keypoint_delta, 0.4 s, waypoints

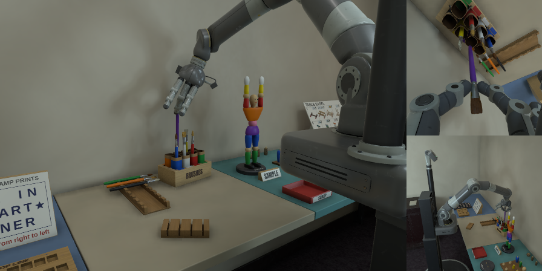R -96 119 1112, -40 91 -5, -4 -8 -100, 8, tips 0 -17 176, 30 109 168, 0 14 178, -30 110 168. Base. Camera 403, 0 20 98, 100 0 0

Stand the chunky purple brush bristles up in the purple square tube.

R499520500500501493501502509t500503499i500502499m500496498r500500500 B500500500
